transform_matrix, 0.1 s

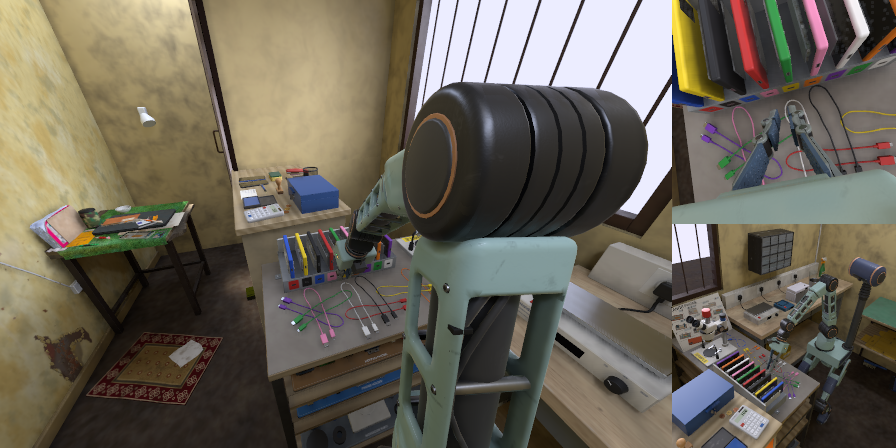R 524 -92 906, 47 0 -88, 0 -100 0, 16. Base. Camera 6 107 1391, 83 -27 -48, -31 -95 0
matrix: 0.881 0.001 0.474 0.524 0.003 -1.000 -0.002 -0.092 0.474 0.003 -0.881 0.906; gripper: 0.016
base: 0.000 0.000 0.000

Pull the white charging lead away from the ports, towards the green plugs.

matrix: 0.881 0.002 0.473 0.525 0.003 -1.000 -0.002 -0.092 0.473 0.003 -0.881 0.904
